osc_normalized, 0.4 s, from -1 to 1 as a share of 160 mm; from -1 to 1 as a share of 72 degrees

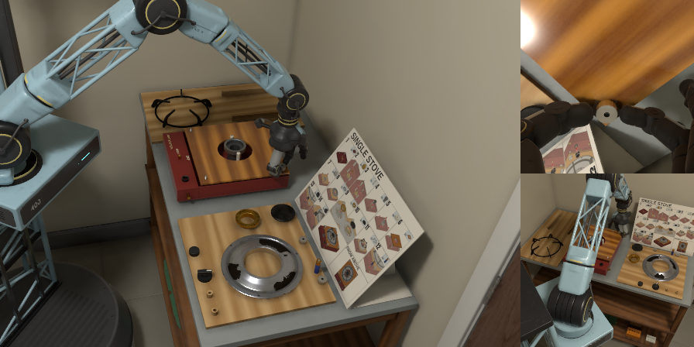R 642 491 82, 0 2 -100, 11 99 2, 28, tips 0 -28 157, 30 95 176, 0 24 160, -30 95 176. Base. Camera 999 -851 1247, -23 72 -65, 93 37 8

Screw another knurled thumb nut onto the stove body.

[-0.010, -0.007, 0.123, 0.000, 0.000, 0.000, 0.60, 0.000, 0.012, 0.006, 0.000, 0.135, -0.078, 0.000, 0.000, 0.000, 0.000, 0.152, -0.091, 0.000, 0.000, 0.000]
